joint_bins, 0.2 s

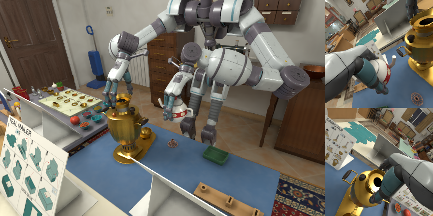R joints 72 32 -57 107 37 -86 49, 730 -42 278, 0 0 -100, 99 16 0, 103, tips 21 -4 153, 30 120 155, 5 120 155. L joints 55 47 -47 125 29 -94 64, 626 183 234, 0 0 -100, -99 -16 0, 98, tips 22 1 155, 30 -120 157, 6 -115 155. Torso joints 530. Base. Camera 1222 634 662, -66 -57 -49, -64 77 -4

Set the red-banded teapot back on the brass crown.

129 128 129 129 129 126 128 253 128 126 127 128 131 128 128 131 128 128 128 128 128 128 128 128 178 128 128 128 128 128 128 128 128 128 128 128 128 128
